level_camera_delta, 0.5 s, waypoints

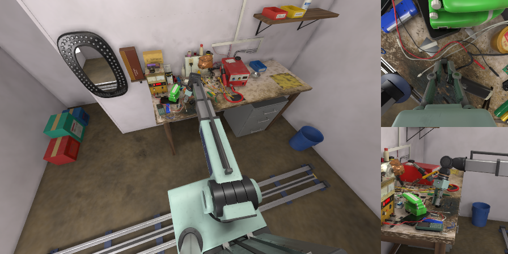R -37 729 805, -29 95 11, 35 0 94, 14. Camera 780, 0 81 58, 100 0 0

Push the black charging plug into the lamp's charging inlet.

R452510517497501493486
